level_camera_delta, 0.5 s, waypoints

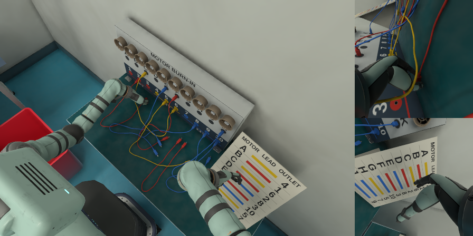R 199 790 131, 36 82 -45, 79 0 62, 81, tips 13 -10 103, 18 89 104, 3 90 105. L -139 1063 646, 32 82 47, -83 0 56, 12, tips 13 -22 105, 13 -57 106, 5 -36 62. Base. Camera 1075, 3 89 45, 100 -4 0

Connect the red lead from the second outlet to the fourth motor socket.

R500500500t500500500i500500500 L500500500500500500490t500494500i500508500m500500500 B500500500
